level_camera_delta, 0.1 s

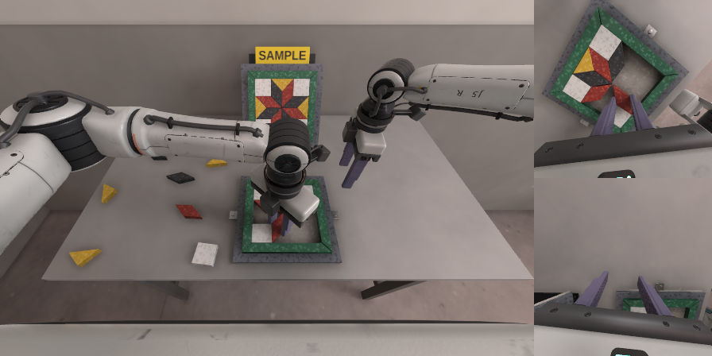R 220 441 356, 0 100 0, -13 0 -99, 69. L 29 458 209, 0 100 0, 71 0 -71, 32. Base. Head 0 53. Camera 496, 0 79 61, 100 0 0

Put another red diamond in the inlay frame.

L500500500500500500515 E500499
